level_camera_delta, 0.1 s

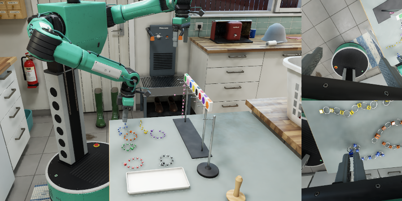R -120 596 1066, -14 99 -2, 21 1 -98, 7. L 150 281 1283, 0 100 0, -50 0 -87, 110. Camera 640, 0 42 91, 100 -1 0

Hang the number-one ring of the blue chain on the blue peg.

R495456492502500485501 L499500500500500500500
